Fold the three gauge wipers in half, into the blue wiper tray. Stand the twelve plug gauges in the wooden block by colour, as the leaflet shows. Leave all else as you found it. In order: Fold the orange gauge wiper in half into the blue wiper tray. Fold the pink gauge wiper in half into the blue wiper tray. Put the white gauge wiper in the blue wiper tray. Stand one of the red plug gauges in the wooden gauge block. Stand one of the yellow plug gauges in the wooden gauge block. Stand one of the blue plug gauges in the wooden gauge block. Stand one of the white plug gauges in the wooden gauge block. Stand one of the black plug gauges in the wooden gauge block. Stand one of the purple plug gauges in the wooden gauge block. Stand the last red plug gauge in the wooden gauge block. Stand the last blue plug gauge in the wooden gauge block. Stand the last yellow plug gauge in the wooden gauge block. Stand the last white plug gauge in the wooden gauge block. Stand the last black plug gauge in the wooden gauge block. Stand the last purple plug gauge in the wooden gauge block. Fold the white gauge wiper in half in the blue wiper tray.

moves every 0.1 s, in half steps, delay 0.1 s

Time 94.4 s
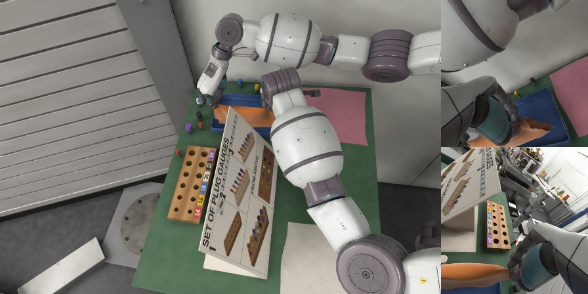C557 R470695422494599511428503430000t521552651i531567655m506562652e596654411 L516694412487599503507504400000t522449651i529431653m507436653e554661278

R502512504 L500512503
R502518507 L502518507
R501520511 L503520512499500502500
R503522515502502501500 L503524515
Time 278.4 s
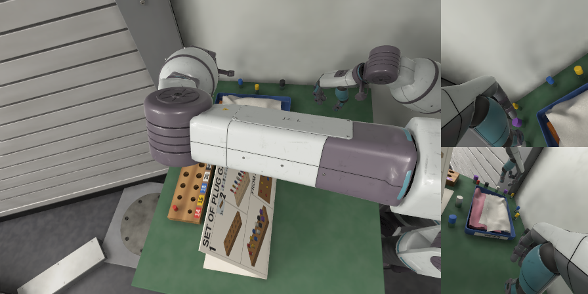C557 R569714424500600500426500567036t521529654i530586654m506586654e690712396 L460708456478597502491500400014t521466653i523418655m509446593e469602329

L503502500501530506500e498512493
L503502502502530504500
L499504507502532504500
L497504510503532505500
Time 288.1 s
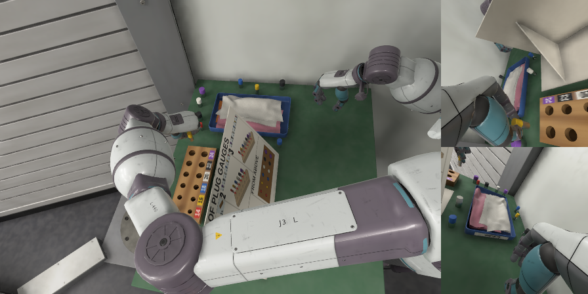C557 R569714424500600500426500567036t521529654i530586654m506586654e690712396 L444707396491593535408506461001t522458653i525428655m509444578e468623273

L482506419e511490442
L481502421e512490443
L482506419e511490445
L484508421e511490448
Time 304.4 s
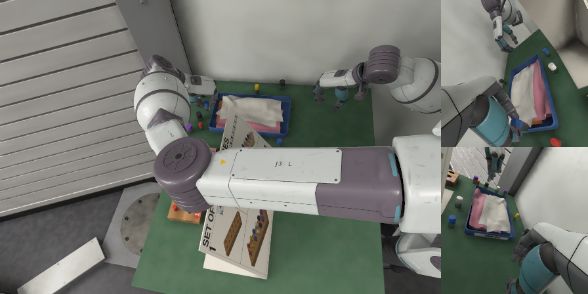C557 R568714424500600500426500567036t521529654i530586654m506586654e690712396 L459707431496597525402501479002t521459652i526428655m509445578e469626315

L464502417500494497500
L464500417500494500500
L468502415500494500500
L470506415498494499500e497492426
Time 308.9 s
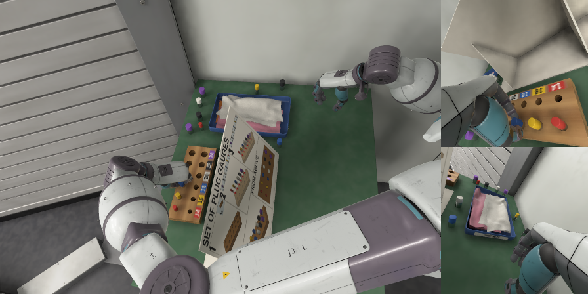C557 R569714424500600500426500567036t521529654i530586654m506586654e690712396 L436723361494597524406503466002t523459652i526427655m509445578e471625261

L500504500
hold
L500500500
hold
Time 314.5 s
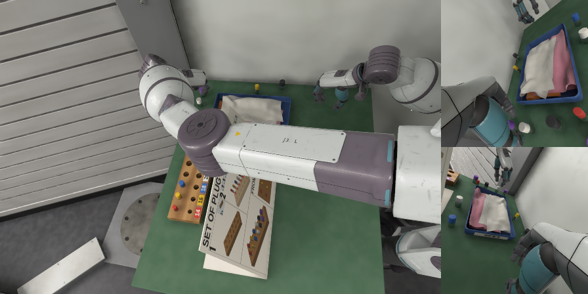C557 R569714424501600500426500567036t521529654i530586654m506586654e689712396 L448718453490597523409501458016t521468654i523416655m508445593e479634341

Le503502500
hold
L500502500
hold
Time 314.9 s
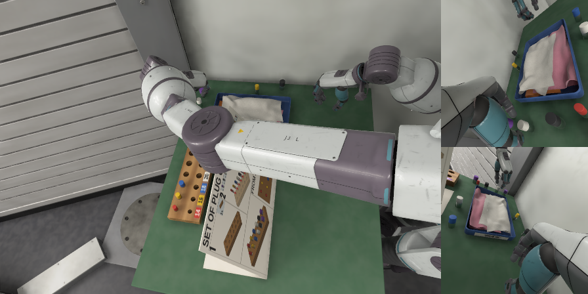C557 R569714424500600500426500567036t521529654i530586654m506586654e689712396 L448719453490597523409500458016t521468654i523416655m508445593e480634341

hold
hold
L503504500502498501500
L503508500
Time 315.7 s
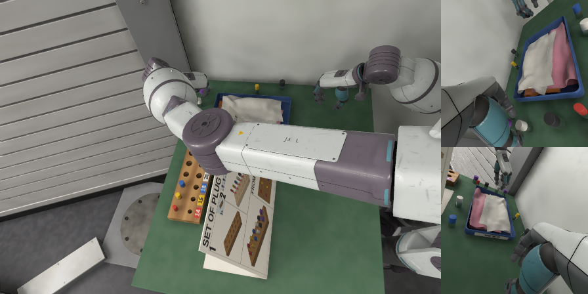C557 R569714424500600500426500567036t521529654i530586654m506586654e689712396 L448721454489596524410500457016t521468654i523416655m508445593e480635341

L500512500
L500510500
L500512500
L500510500
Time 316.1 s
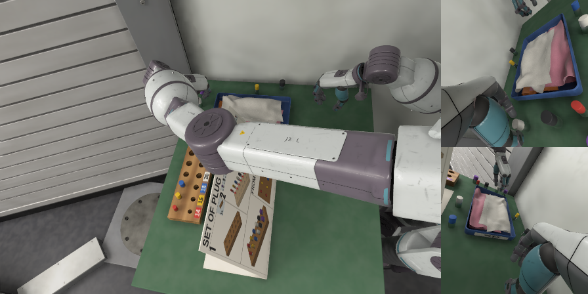C557 R569714424500600500426500567036t521529654i530586654m506586655e689712396 L448724454489596524410500457016t521468654i523416655m508445593e481637342

hold
L500502500
hold
hold
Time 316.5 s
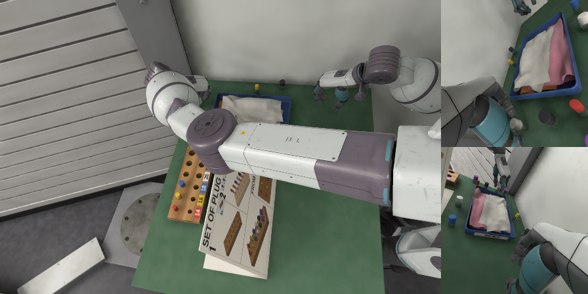C557 R569714424500600500426500567036t521529654i530586654m506586654e689712396 L448725454489596524410500457016t521468654i523416655m508445593e481638342

Lt500496500i500502500
Lt500493499i500506500
Lt500493499
Lt500494500i501506500
Lt500496500i501506500
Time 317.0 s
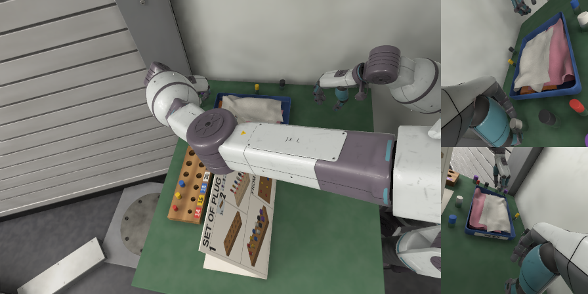C557 R569714424500600500426500567036t521529654i530586654m506586654e689712396 L448725454489596524410500457009t521463653i523421655m508446593e481638342

Lt500499500i501506500
Lt501496498i501505498
Lt502486496i502512496m501500497
Lt502477492i503519492m501501496
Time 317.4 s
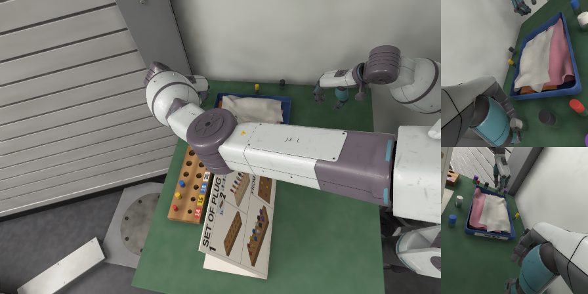C557 R569714424500600500426500567036t521529654i530586654m506586655e689712396 L448725454489596524410500457006t521462653i524425655m508445593e481638342

Lt502476492i503521492
Li504522492m500500496
Li504522492m500500496
Lm500500496
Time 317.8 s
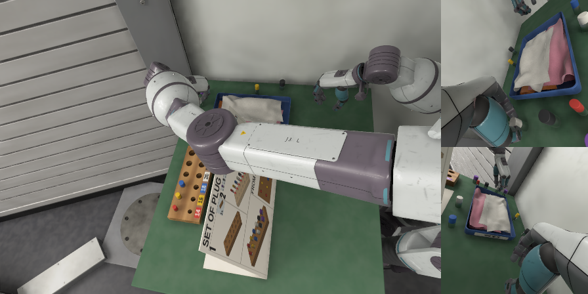C557 R569714424500600500426500567036t521529654i530586654m506586654e689712396 L448725454489596524410500457002t521459653i524426655m509446589e481638342

Lt504478493m500500496
hold
Lm500500496
hold
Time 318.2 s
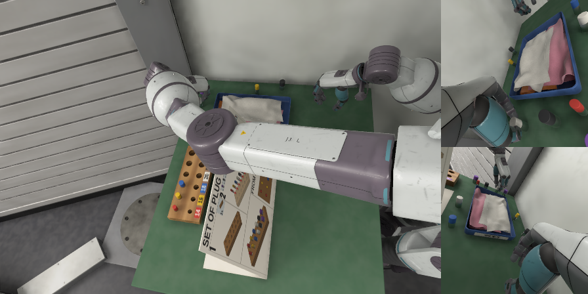C557 R569714424500600500426500567036t521529654i530586654m506586654e689712396 L448725454489596524410500457002t521459653i525425655m509446583e481638342

Lm500499497
hold
hold
L500484500m500499499
L500466500
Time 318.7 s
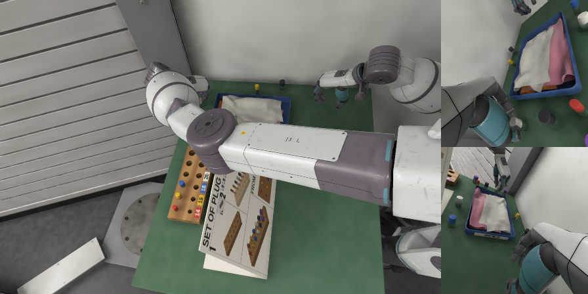C557 R569714424500600500426500567036t521529654i530586654m506586654e690712396 L448725454489596524410500457003t521459653i525425655m509445580e481637342

L498444499e481466479
L502436491e477462471
L501442470e470466448
L503454448e465476426
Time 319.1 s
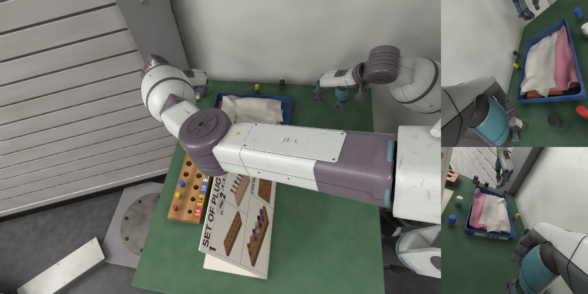C557 R569714424500600500426500567036t521529654i530586654m506586654e690712396 L448715453488596524410500457003t521459653i525425655m509444579e477632338

L500474426500500497500t505478493e464484410
L499484418501502496500e470490407
L497490413e477492407
L497494413501502496500e481494411
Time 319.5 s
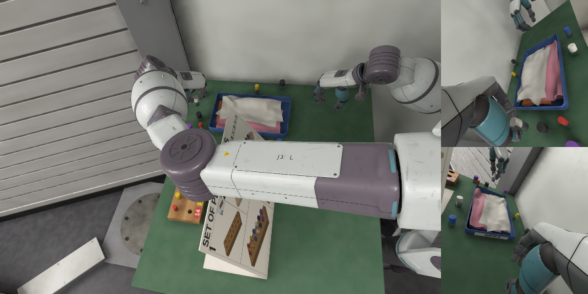C557 R569714424500600500426500567036t521529654i530586654m506586654e690712396 L448708438489596524409500458003t521459653i525425655m509444579e469627316

L495496414e486494415
L492500414501502496500e490496420
L489502414501502496500
L486502415501502496500
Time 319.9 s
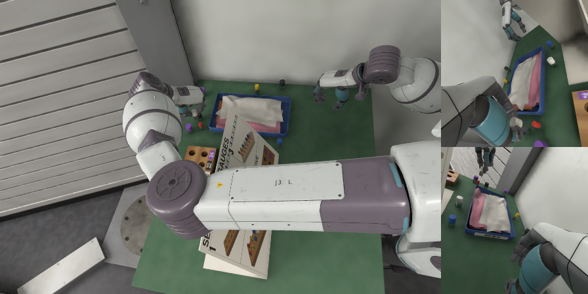C557 R569714424500600500426500567036t521529654i530586654m506586654e690712396 L447708420491596525409502459003t521459653i525425655m509444579e467626298

L486502415501502496500
L486504415501504496500
L485506416499502494500e501494437
L482504417501502496500e502490440
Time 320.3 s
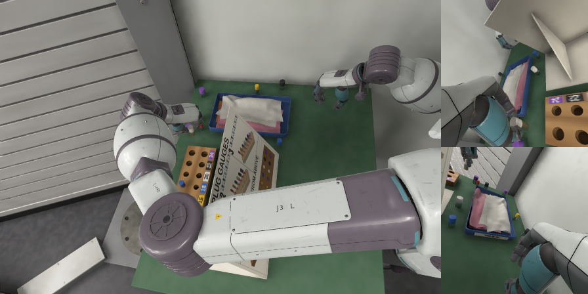C557 R569714424500600500426500567036t521529654i530586654m506586654e690712396 L445708404493596526408504460003t521459653i525425655m509444579e467626286

L482506417e505492440
L482508417500502497500e507494439
L482512417e508494445
L482516419e508494448
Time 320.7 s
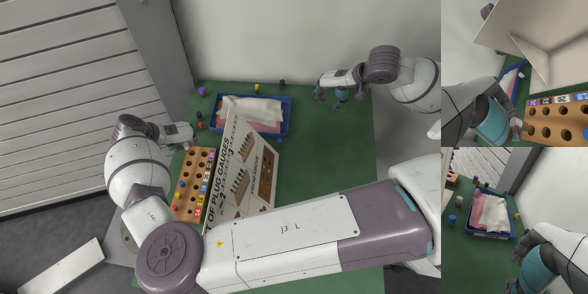C557 R569714424500600500426500567036t521529654i530586654m506586655e690712396 L441710385495596527408506461003t521459653i525425655m509444579e468624270

L484518434
L488528447
L492528471
L497526490
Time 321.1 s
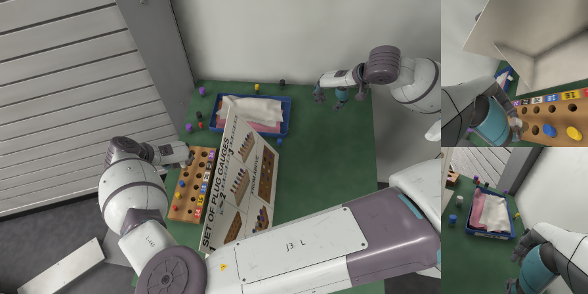C557 R569714424500600500426500567036t521529654i530586654m506586655e690712396 L438714373496596527408507461003t521459653i525425655m509444579e470624264

L502518501
Lt505478492
hold
hold
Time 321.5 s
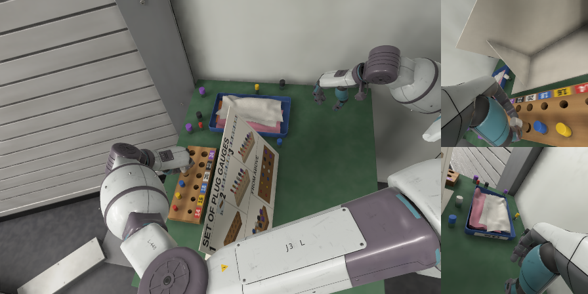C557 R569714424500600500426500567036t521529654i530586654m506586655e689712396 L438717372496596527408507461003t522459653i525425655m509444579e470626264

L500500500
L498502499
L498504499
L500506500
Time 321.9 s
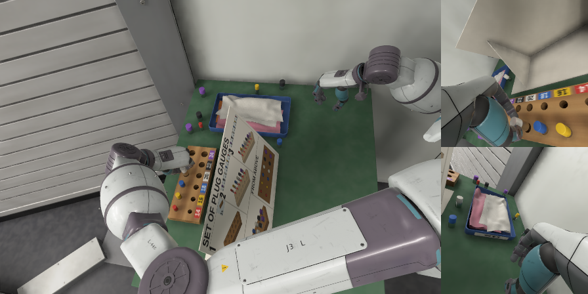C557 R569714424500600500426500567036t521529654i530586654m506586654e690712396 L438718371496596527408507461003t522459653i525425655m509444579e470626264

L500506500
hold
L500502500
L500502500
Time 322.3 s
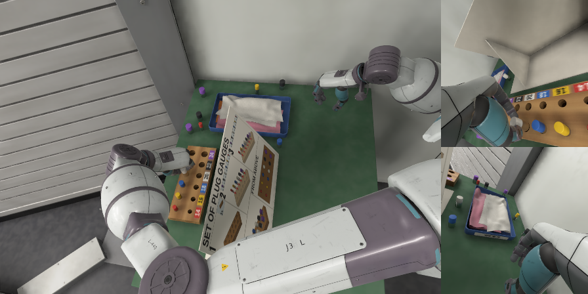C557 R569714424500600500426500567036t521529654i530586654m506586654e690712396 L438719371496596527408507461003t522459653i525425655m509444579e470626265

L500504500
hold
L500502500
L500502500
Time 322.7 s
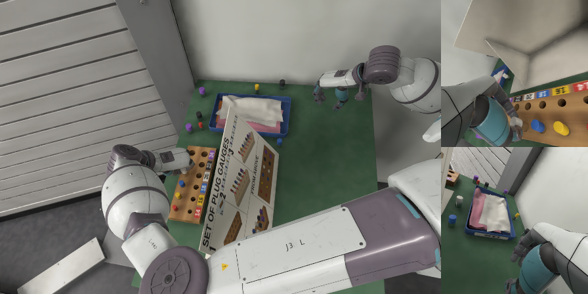C557 R569714424500600500426500567036t521529654i530586654m506586654e690712396 L438719371496596527408507461003t522459653i525425655m509444579e470627265

L500504500
L500504500
L500506500
L501506498
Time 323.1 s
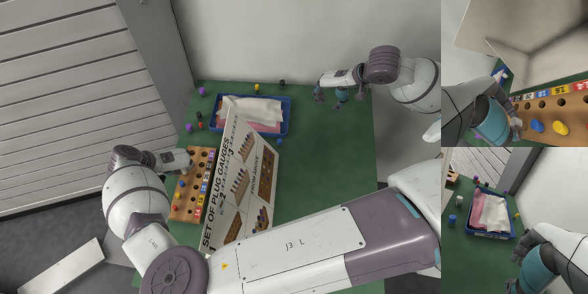C557 R569714424500600500426500567036t521529654i530586654m506586654e690712396 L438720371496596527408507461003t522459653i525425655m509444579e470627265

L501508498
L500508500
L500510500
L500508500
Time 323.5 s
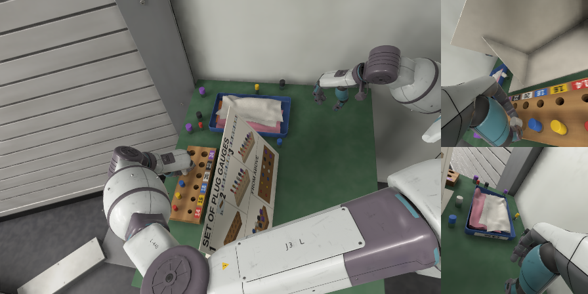C557 R569714424500600500426500567036t521529654i530586654m506586655e690712396 L438722371496596527408507461003t522459653i525425655m509444579e470628266

L500506500
L500504500
L500504500
hold
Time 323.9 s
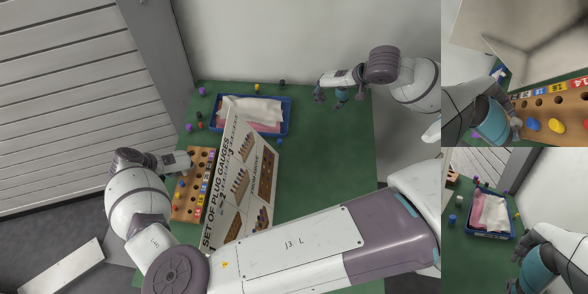C557 R569714424500600500426500567036t521529654i530586654m506586654e690712396 L438723371496596527408507461003t522459653i525425655m509444579e470629266

L500502500
L498504499
hold
L500500500
hold
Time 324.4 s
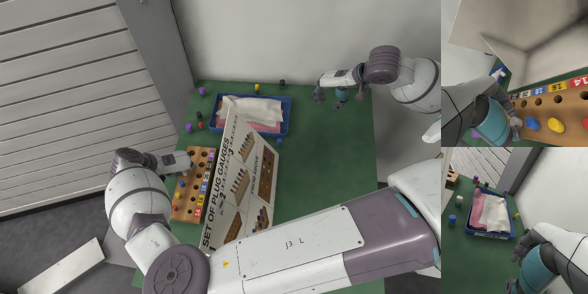C557 R569714424500600500426500567036t521529654i530586654m506586654e690712396 L438723371496596527408507461003t522458653i525425655m509444579e471629266

hold
hold
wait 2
Lt504481494i503520493
Lt502491497i501509497
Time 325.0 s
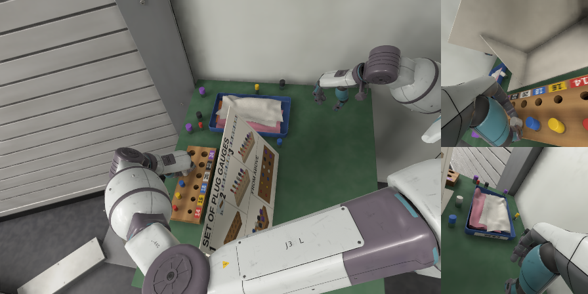C557 R569714424500600500426500567036t521529654i530586654m506586654e690712396 L438723371496596527408507461003t523458653i525425655m509444579e470629266

Lt500501500i499500500
Li500499500
hold
Lt500501500i501500500
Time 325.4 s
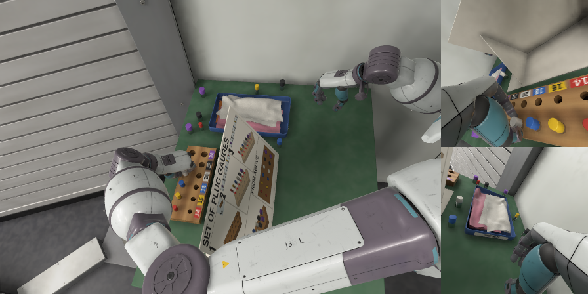C557 R569714424500600500426500567036t521529654i530586654m506586654e690712396 L438723371496596527408507461006t522460653i524423655m509444579e470629266

Lt500502500i500499500
Lt500506500i499495499m500501502
Lt499506500i498494499m500501507
Lm500502509
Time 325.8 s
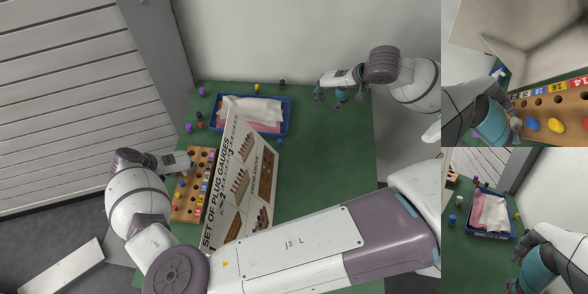C557 R569714424500600500426500567036t521529654i530586654m506586654e690712396 L438723371496596527408507461011t522464653i524420655m509445580e470629266

Li499498500m500501509
Lm500500503
Lm500500503
L501494498m499500503
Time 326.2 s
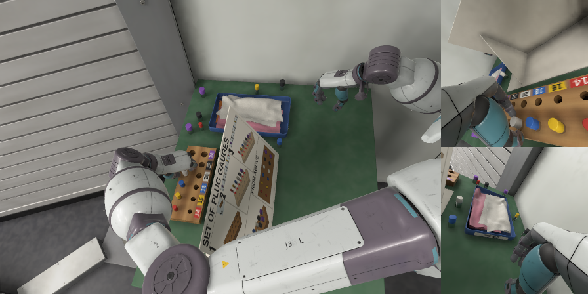C557 R569714424500600500426500567036t521529654i530586654m506586654e690712396 L438723371496596527408507461015t521467653i523416654m509446589e470629266

L501486498
L500476500m500499502
L500468500
L500466500
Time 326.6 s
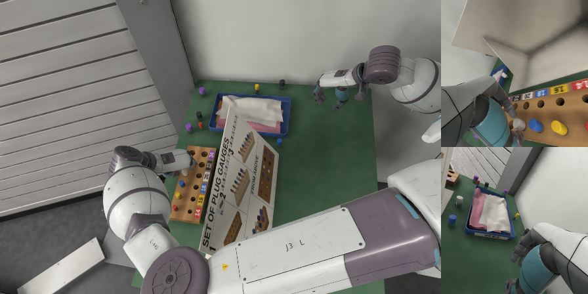C557 R569714424500600500426500567036t521529654i530586654m506586654e690712396 L438719371496596527408507461015t521467653i523417654m509446592e470627265

L497470500
L499484502
L500494500
hold
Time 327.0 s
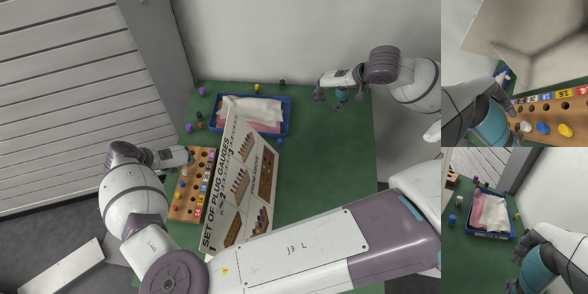C557 R569714424500600500426500567036t521529654i530586654m506586654e690712396 L438715371496596527408507461015t521467653i523417654m509446593e470626263

hold
L503492512t500502500i500498500
L506484531
L512482553500498500500
L515486568e491500544
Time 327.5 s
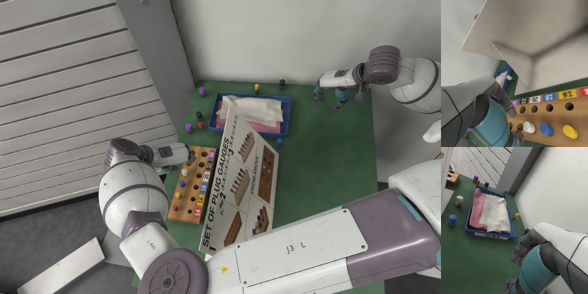C557 R569714424500600500426500567036t521529654i530586654m506586654e689712396 L438713374496596527408507461017t521468653i523415654m509445593e470626265

L516490579500498500500e490500554
L518494586499496502500
L519502589499494502500
L516504589498494503500
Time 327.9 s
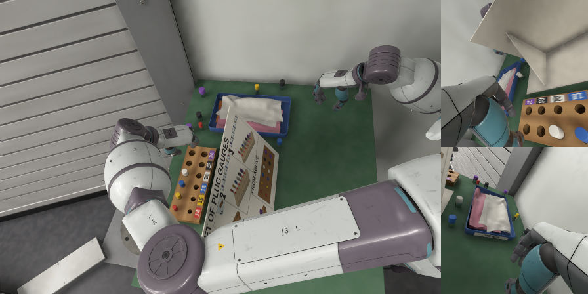C557 R569714424501600500426500567036t521529654i530586654m506586654e690712396 L442711392495597526409506459018t521469653i523415654m509445593e468627279

L514504588498492503500e496506569
L514506588498492503500e498504570
L513508590498490503500e500506571
L514508588498490503500e503508574
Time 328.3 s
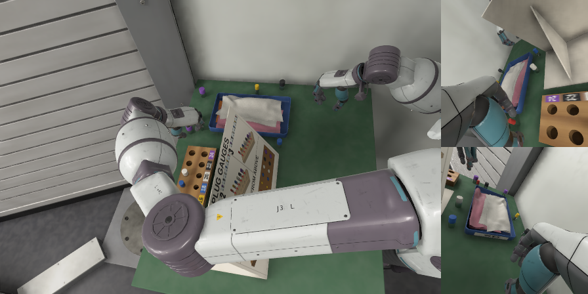C557 R569714424500600500426500567036t521529654i530586654m506586654e689712396 L445712408493597524411504454018t521469653i523415654m509445593e467628290

L513508590498490503500e507506575
L511508588498490503500e509506576
L513514580498490503500e511508570
L510518564499492504500
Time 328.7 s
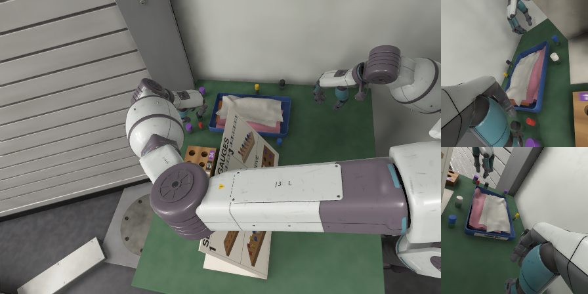C557 R569714424500600500426500567036t521529654i530586654m506586654e689712396 L447714426490597521414502448018t521469653i523415654m509445593e469630307

L504518539500496503500
L503528515
L500522500
hold
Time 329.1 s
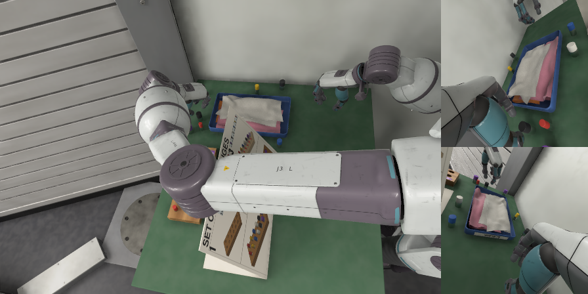C557 R569714424501600500426500567036t521529654i530586654m506586654e690712396 L449719436489598519416501445018t521469653i523415654m509445593e471633316

hold
hold
L502502501
L500504500
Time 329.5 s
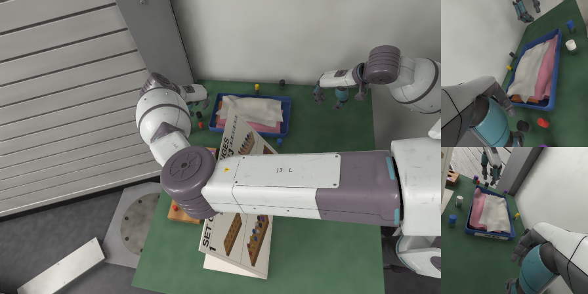C557 R569714424500600500426500567036t521529654i530586654m506586654e690712396 L449719436488597519416501445018t521469653i523415654m509445593e471633316

L501510498499500502500
L501512498
L502512501
L500512500
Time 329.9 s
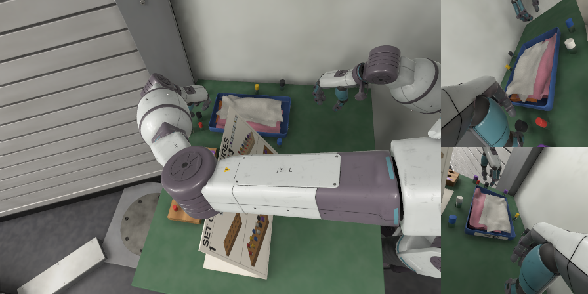C557 R569714424500600500426500567036t521529654i530586654m506586654e690712396 L449721435487597519416500445018t521469653i523415654m509445593e471634316

L500512500
L500512500
L500512500
L500512500
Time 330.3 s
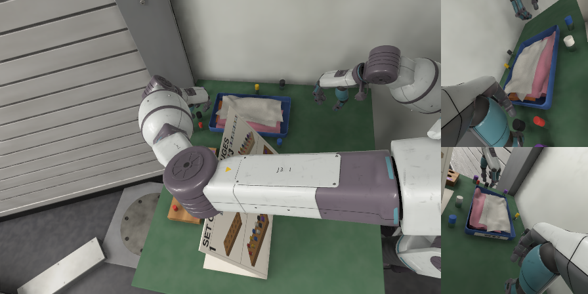C557 R569714424500600500426500567036t521529654i530586654m506586654e690712396 L449723436487597519416500445018t521469653i523415654m509445593e472635317

L500510500
L500506500
hold
hold
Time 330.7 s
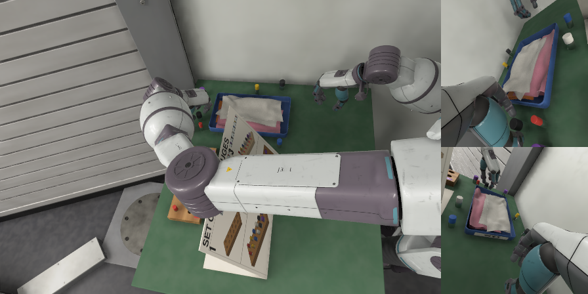C557 R569714424500600500426500567036t521529654i530586654m506586654e690712396 L449725436488597519416500445018t521469653i523415654m509445593e472637317

hold
L498500499t500497500i500502500
Lt500496500i500503500
Li500503500
Lt500496500i500503500
Li500503500
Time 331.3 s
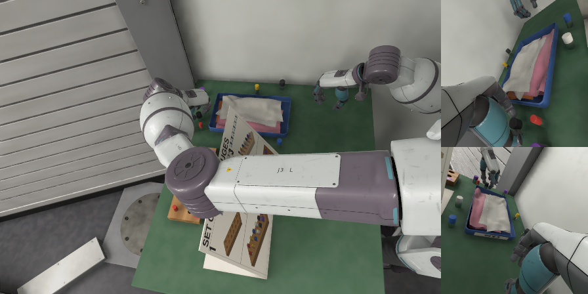C557 R569714424500600500426500567036t521529654i530586654m506586655e690712396 L449725435487597519416500445013t521465653i523418654m509445593e472637317

Lt500497500i500503500
Lt500497500i500504500
Lt500497500
Lt500497500i501504500
Lt500501500i500499500
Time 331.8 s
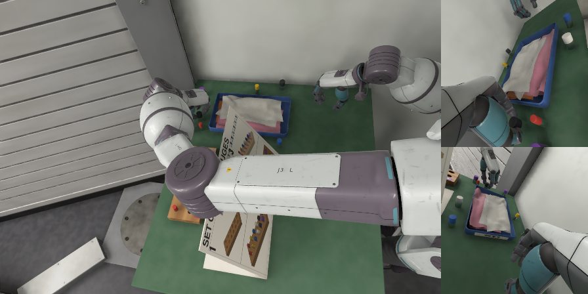C557 R569714424500600500426500567036t521529654i530586654m506586654e690712396 L448725435487597519416500445008t521462653i523422655m509445593e472636317

Lt501493498i501507498m500500498
Lt501484495i502516495m500501496
Lt502478493i503521493
Lm500500496
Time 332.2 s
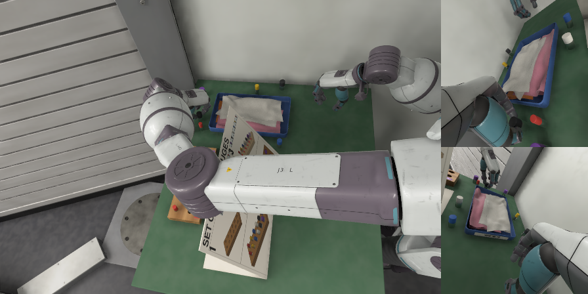C557 R569714424500600500426500567036t521529654i530586654m506586654e690712396 L449725435487597519416500445005t522461653i524424654m509445591e472637317

Lt503479493i504520493m500500496
Lm500500496
Lm500500496
L500498500m500500496
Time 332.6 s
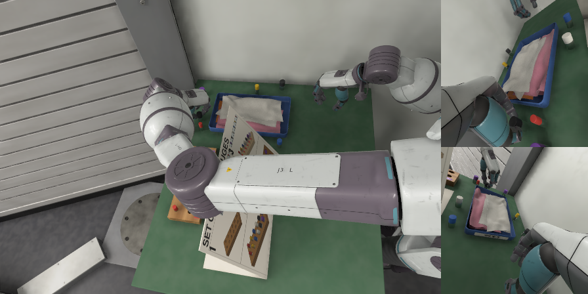C557 R569714424500600500426500567036t521529654i530586654m506586654e689712396 L448725435487597519416500445004t521460652i525424654m509446586e472637317

L500486500e496486499
L500470500m500500496
L497450500
L501442496
